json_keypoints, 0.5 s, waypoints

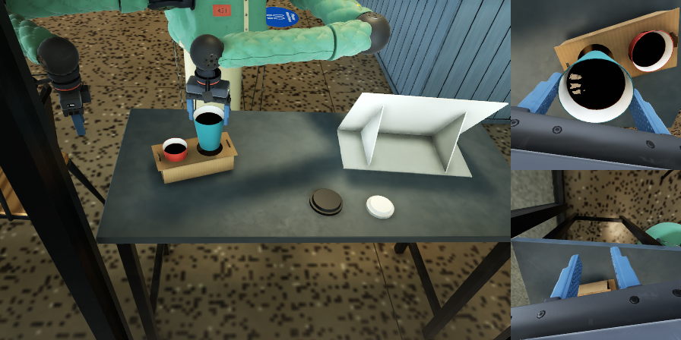R 597 -579 1032, 0 0 -100, -100 1 0, 41. L 648 -234 1024, 0 0 -100, -49 -87 0, 91. Base. Camera 1547 -464 1765, -64 28 -72, 34 94 6
{"right": {"points": [596.6, -579.3, 1151.7, 627.3, -579.6, 1031.7, 566.0, -579.3, 1031.7]}, "left": {"points": [648.9, -233.9, 1144.3, 621.5, -282.1, 1024.3, 675.2, -185.4, 1024.2]}, "base": [0.0, 0.0, 0.000]}

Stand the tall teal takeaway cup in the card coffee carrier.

{"right": {"points": [596.7, -579.3, 1151.7, 627.3, -579.5, 1031.7, 566.1, -579.2, 1031.7]}, "left": {"points": [650.1, -233.9, 1131.7, 623.9, -280.1, 1011.8, 675.3, -187.5, 1011.7]}, "base": [-0.1, 0.1, 0.000]}
